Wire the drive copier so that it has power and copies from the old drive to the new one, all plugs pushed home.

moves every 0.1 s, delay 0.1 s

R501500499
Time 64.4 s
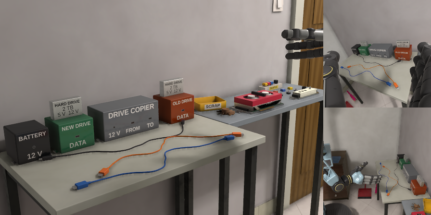C515 R595531544406507533534531589152t500408676i530590678m500590678r470590678e698418502

Ri500503499r500503499
Ri500513494r500513494
Ri500520490r500520490
Ri500528483r500528483
Ri500522485r500522485
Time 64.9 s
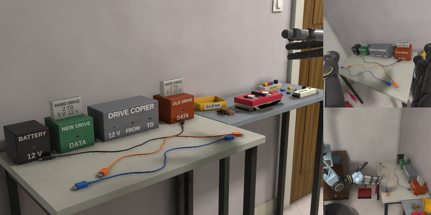C515 R595531544406507533534531589152t500408676i530606671m500590678r470606671e698418502

Ri500512491r500512491
Ri500506495r500506495
Ri500503497r500503497
hold
R499501499500500499500t500504500i500502498m500497500r500502498
R496502499499499498500t500507500m500493500
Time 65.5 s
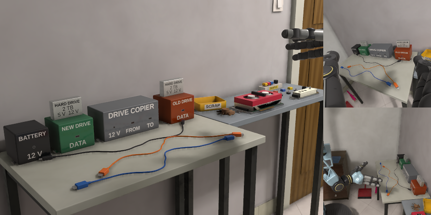C515 R595531544406507533534531589152t500407676i530622660m500590678r470622660e698418502

R487504498498498495500t500510500m500490500
R477506496497497492500t500510500m500490500
R466509494497498489500t500510499m500490499
R459513493497500488500t500508499m500490499
R455516492498501487500t500507500m500489500
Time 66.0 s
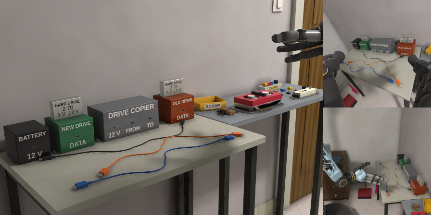C515 R586533543406518530534530589133t500420676i530622660m500576678r470622660e690413504

R454517492498501487500t500506500m500489500
R453517492498502486500t500507500m500489500
R454517491498502486500t500507500m500489500
R456517492497502487500t500508500m500489500e447494517
R459516493497502488500t500508499m500489500e448495514
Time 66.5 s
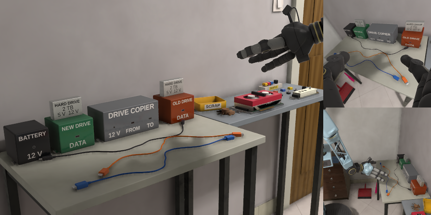C515 R562542540414539531543525587106t500430676i530622660m500560678r470622660e667408513

R462515493497503489500t500509499m500488497e443493511
R462514493498503489500t500509500m500488492e435491507
R462514493498502489500t500509500m500488487
R463514494497502489500t500510500m500490485
R464513495497503490500t500509500m500490490
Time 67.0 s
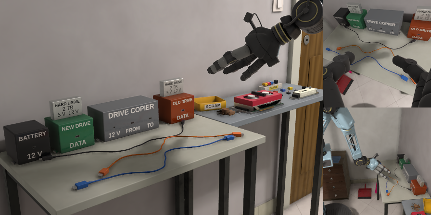C515 R542550537424557532550520584075t500442676i530622660m500540670r470622660e641404517

R466512494497503490500t500510496m500490495e440495494
R473510494498502492500t500510491m500490499
R480507497498502494500t500511486m500490499
R484507497498501495500t500511486m500489500
R484507497499501495500t500510490m500489500e457496487
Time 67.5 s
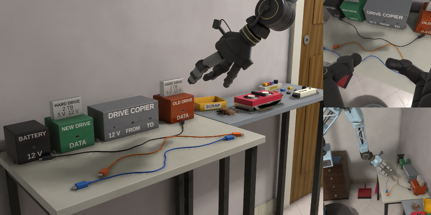C515 R527556535434568531556517581044t500458668i530622660m500525660r470622660e616401515

R484507497499501495500t500508495m500495500e449494481
R483507496499502495500t500507499m500496500e446494477
R483507497498502495500t500506500e448496477
R483507497498502495500t500506501e451498476
R483507497498501494500t500507500e454499476
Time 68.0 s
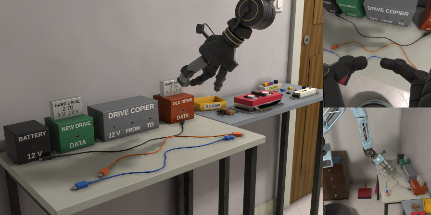C515 R518560533440574530559515580022t500470658i530622660m500515660r470622660e595398506

R483507497499501494500t500506500e457501477
R482507497499502495500t500506500e457503477
R479509496498503495500t500505500e456506476
R476509496498503495500t500505500e456508475
R476509496499502494500t500501499m500498499e458509475
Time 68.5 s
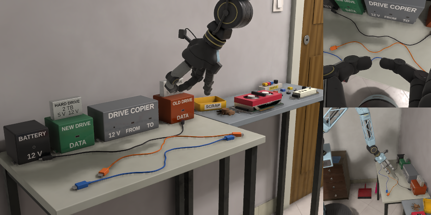C515 R508564532448580529562513577013t500479659i530622659m500515660r470622659e575397494

R475510496499502494500t500503498i500500499m500493497r500500499e458512474
R473512495500503495500t500503500i500503497m500500499r500503497e456515473
R471513494500504496500t500503499i500502498m500497499r500502498e455518472
R470513494501504497500t500502500i500505496m500504501r500505496e455520469
R468513494502504498500i500505496m500503501r500505496e454523466
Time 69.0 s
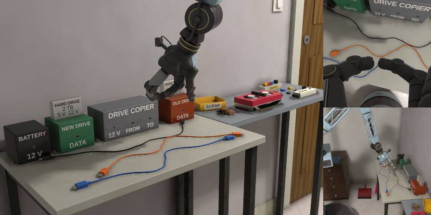C515 R495569530456585529566509574006t500483658i530620661m500512659r470620661e555402480

R466514494502504498500e455525464
R463516493503505498500m500501501e454529462
R460518493503505497500e454534460
R456518492503505498500e455537458
R455519492503505498500i500502498r500502498e458540459
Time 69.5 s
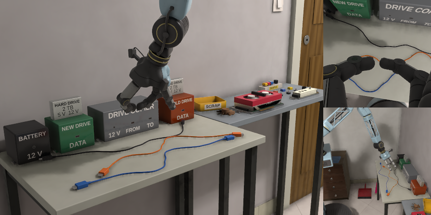C515 R476577528462586534572504569008t500483658i530623658m500515660r470623658e534413462

R455519491503506498500e463542463
R454520492503506497500e468543470
R454519492503506497500
R454520493503505498500
R456520492503505498500e482541499
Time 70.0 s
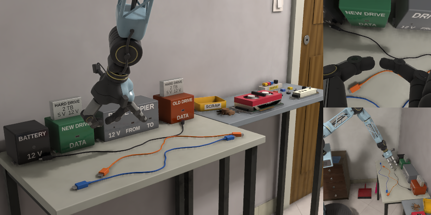C515 R453586524470586541578498562008t500483658i530623659m500514660r470623659e518431445

R459520493503505498500e485540507
R466518494503506498500e488537512
R474517496502506498500e491534515
R485515497502505498500e492531513
R492512498502505498500e495524509
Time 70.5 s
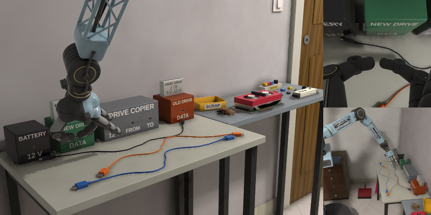C515 R433596521479586547584492554008t500484658i530623659m500514660r470623659e512447446

R498508499502504498500e496519509
R500504500501503499500e498514512
hold
R502500500500501500500
hold
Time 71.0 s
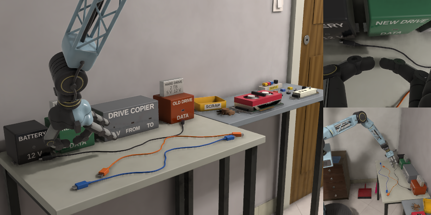C515 R431600521484585550587488548008t500484658i530623659m500514660r470623659e510453449

R501500499
hold
hold
hold
R502500499
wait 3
R499505507
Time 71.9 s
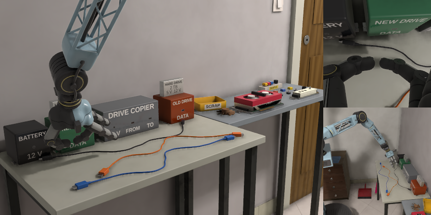C515 R431600521484585550587488548008t500484658i530623659m500514660r470623659e510453449

R497510515
R496513524
R494512526500499500500
R495513523
R497514517
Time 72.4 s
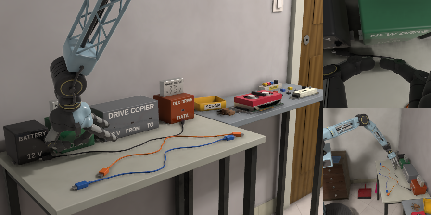C515 R429604529485585550587487548008t500484658i530623659m500514660r470623659e510459456

R499514509
R500511503
R501508499
R501505499
R502502498
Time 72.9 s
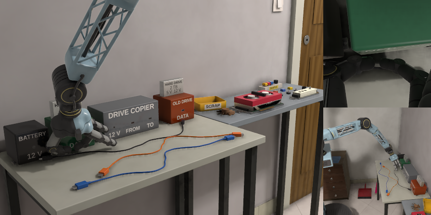C515 R428610534485585550587488548008t500484658i530623659m500514660r470623659e510466461

R504501495
R509500489
R514500484e496497484
R517500480t500499501e495495479
R518501478501500500500e496495479
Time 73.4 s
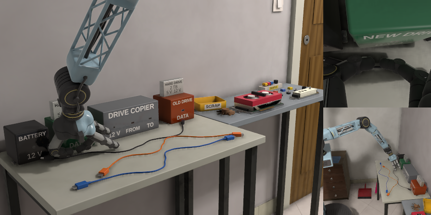C515 R431611531484585550587488548008t500484657i530623659m500514660r470623659e510464457

R519501477e496496480
R519501477e498494480
R519501477e498495479
R519501477e497498479
R519501477e498497479
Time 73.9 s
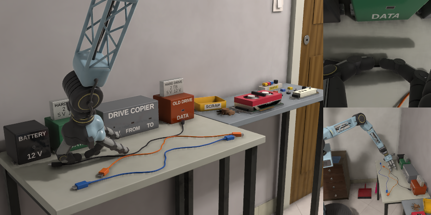C515 R440610520484585550587488548008t500483658i530623659m500514660r470623659e508458442

R519501477e498499479
R518501479e499499480
R516501481e499500484
R511501487e499502492
R507501492e499503499
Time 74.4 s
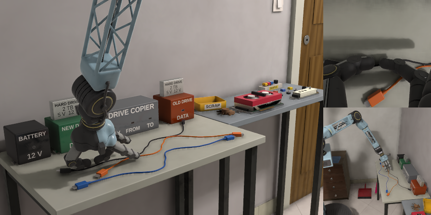C515 R448610509484585550587488548008t500483658i530623659m500514660r470623659e507455428

R504498497e500501506
R502493499t500498500m500502500e501497509
R501486500t500495500m500505500
R500479500500498500500t500496500
R500471499500493500500m500503500
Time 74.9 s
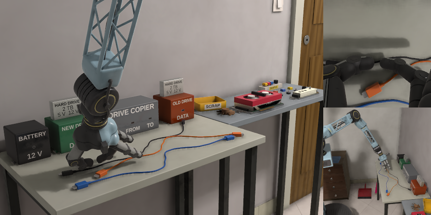C515 R450608507484585550587488548011t500481658i530623659m500516660r470623659e508452426

R500466498500488500500
R498471498500484500500
R497483497500482500500
R496494497500481500500
R496499495500481500500
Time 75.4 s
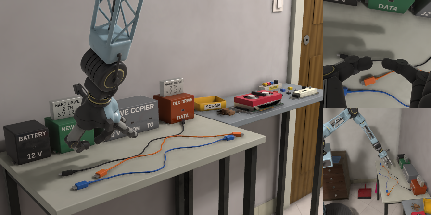C515 R449594506474585546575488565017t500479658i530623659m500519660r470623659e512441423

R496500495500481500500e496511494
R496500496500481500500e496511497
R496501497500481500500e496512499
R496501496500480500500e495514501
R495501496500480501500e495513505
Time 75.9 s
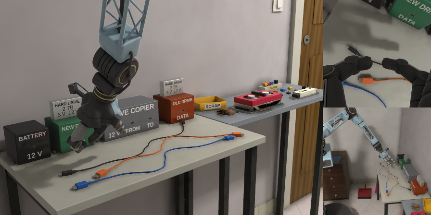C515 R446594504461585535548487587017t500479658i530623659m500519660r470623659e511444416

R495500496500481501500e496510509
R496503497500481500500e495513512
R496504497499481500500
R497508497499481500500
R498511499500482501500
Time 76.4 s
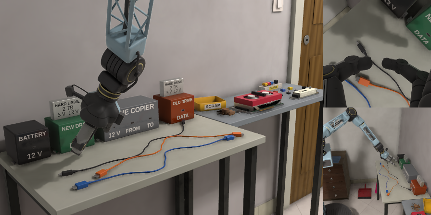C515 R442595502451585519516487598017t500479658i530623659m500519660r470623659e509449417

R499512499500485501500
R500509499500489500500
R500505499
hold
R501501500499500501500
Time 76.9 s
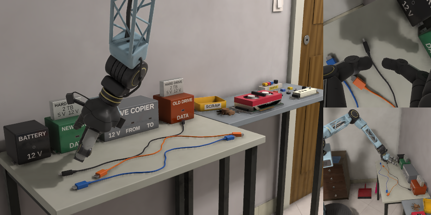C515 R441599501448585507493487599017t500479658i530623659m500519660r470623659e507454422

hold
R502500500
hold
hold
R501499500500499500500
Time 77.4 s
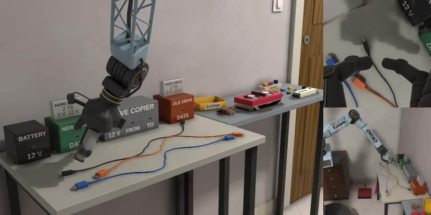C515 R441599501448585507493488599017t500479658i530623659m500519660r470623659e507454423

R500499499500494500500
R499499498500490500500
R498501496500487500500e497512510
R497502494500485500500
R497506493500484500500
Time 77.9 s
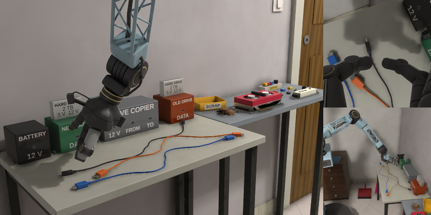C515 R441599501447585501481488598017t500479658i530623659m500519660r470623659e507455425

R498510495500485500500
R499511498500487500500
R500509498500491500500
hold
hold
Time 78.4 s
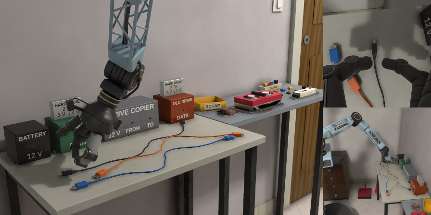C515 R439603498449585489459487590017t500479658i530623659m500519660r470623659e506461430

R501500500
hold
R501501500500499500500
R499502499500498500500
R498503499500498500500
R497504498500498501500
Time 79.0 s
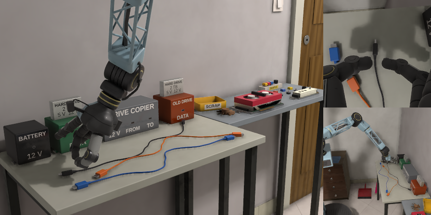C515 R439603498449585488457488589017t500479658i530623659m500519660r470623659e506461431

R497504498500498501500
R498505498
R498506499500499500500
R499506499500498500500e498514504
R499506499e498514504
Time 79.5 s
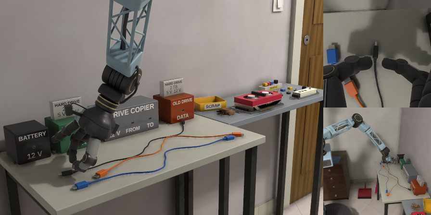C515 R437606497449585486454487588017t500479658i530623659m500519660r470623659e505464432

R500506499e498513505
R500505499e498512505
R501505500
R501505499
R501505499
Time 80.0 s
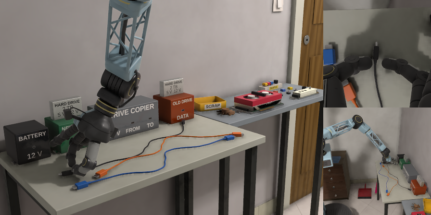C515 R437609497450585485453488587017t500479658i530623659m500519660r470623659e505467432

R501504500
R501504500
R501504500
R501500500
hold
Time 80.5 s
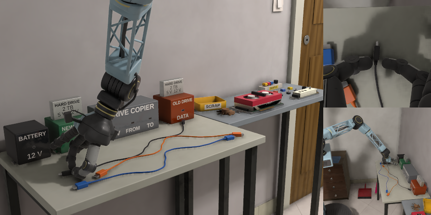C515 R436610497450585485453488588016t500479657i530623659m500519660r470623659e505468432

hold
hold
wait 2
R502500499t500504500i500502498m500497500r500502498
R502501498t500506500m500495500
Rm500495500
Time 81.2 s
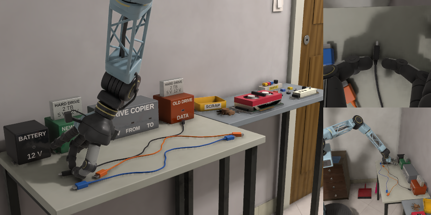C515 R437610497450585485453488588014t500480658i530622659m500518660r470622659e505468432

Rt500504500m500495500
Rt500503500m500495500
Rt500498500m500498500
Rt500505496i500501499m500490494r500501499
R501501500501500501500t500510493i500497503m500482488r500497503
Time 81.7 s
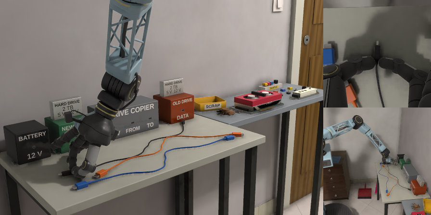C515 R437610497450585485453488587006t500484658i530622660m500513661r470622660e505468432

Rt500508495i500492506m500487492r500492506
R501500499t500509495i500491507r500491507
Ri500492506r500492506
Ri500492505r500492505
Rt500511494i500493504m500484491r500492505
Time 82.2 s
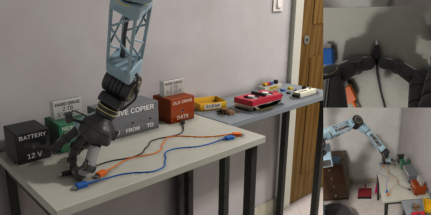C515 R437610497449585486453486587005t500484658i530612668m500512660r470614666e505468432

Rt500512493i500494504m500481489r500493505
R501499499500500500500t500514491i500493504m500479486r500492505
R501491499m500478486r500493505
R501481498499501500500t500516490i500498501m500476485r500497502
R500468498499507500500i500499500m500476484r500498501e503480493
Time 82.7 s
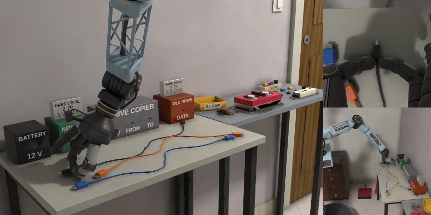C515 R437608497449585487453486587004t500484658i530601674m500512660r470607671e505467431

R499462499500513500500t500514492i500497501m500480488r500500499e505473485
R495468499500516500500t500511493i500495502m500485491r500498501e505477484
R493481500500518500500t500512492i500495502m500482489r500495502e503487487
R491493502500519500500t500514491i500495502m500479487r500494503e501496489
R489497502500520500500t500516489i500497501m500476484e499503490
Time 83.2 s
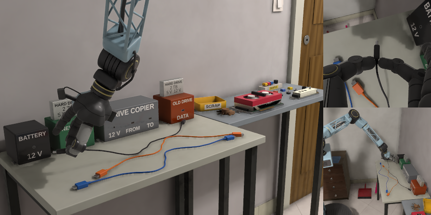C515 R435594497447585499476486596004t500485659i530597675m500512661r470602673e507454424

R489499503500520500500t500518488m500474482r500495502
R489500503500520500500t500519486m500472479r500495502
R488501503500519500500r500495502
R488500504500519500500
R487500506500519500500
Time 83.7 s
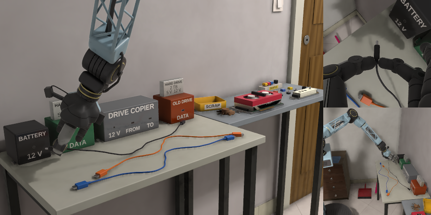C515 R428594499450585516510487599004t500485659i530594676m500512660r470595676e508453419

R488500506501519500500
R489500505501516500500
R491499503500513500500e499502515
R493499503500511500500t500518487m500473481e498505514
R493500505500511501500t500519486m500472480e496515499
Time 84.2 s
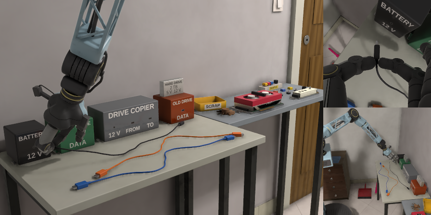C515 R422594502457585529538487592004t500485659i530594676m500512660r470595676e508451422

R492501504500511501500t500517488i500499501m500475483r500498501e493530479
R492502503500512500500t500513491i500495502m500480488r500495502e492540467
R491500504500513500500t500512492i500496502m500483490r500496502e492548464
R490502506500515501500t500514490i500499500m500480487r500499500
R488504507501516501500t500516489i500502499m500476484r500502499
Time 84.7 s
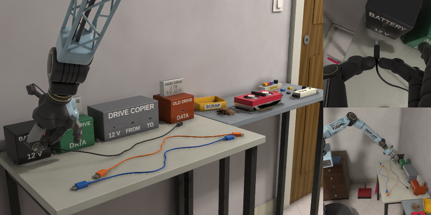C515 R418594506464586537556488582004t500485659i530591678m500512661r470591678e506462413

R488509506501517500500t500518488i500503499m500474482r500503499
R490514506501518500500t500519486m500472480
R494516504500516501500
R497513502500512501500
R499506500501507501500
